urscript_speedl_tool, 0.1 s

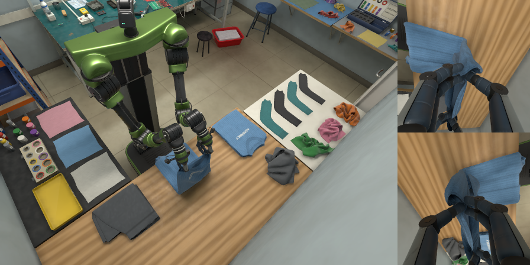R -11 1084 467, 9 99 -11, -49 14 86, 0, tips 0 -6 142, 12 8 144, -12 7 144. L 107 1078 564, 10 99 -11, 75 -14 -65, 0, tips 0 6 142, 12 -9 145, -12 -7 144. Base. Camera 2160, 6 84 54, 100 -7 0

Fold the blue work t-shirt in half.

speedl(in_tool([0.013, 0.078, 0.013, 0.00, 0.00, -0.05]), a=5) # right
rq_move(255) # right
set_thumb([0.000, 0.000, 0.000]) # right
set_index([0.000, 0.000, 0.000]) # right
set_middle([0.000, 0.000, 0.000]) # right
speedl(in_tool([0.013, -0.084, 0.011, 0.05, -0.01, 0.06]), a=5) # left
rq_move(255) # left
set_thumb([0.000, 0.000, 0.000]) # left
set_index([0.000, 0.000, 0.000]) # left
set_middle([0.000, 0.000, 0.000]) # left
set_base([0.000, 0.000, 0.00])
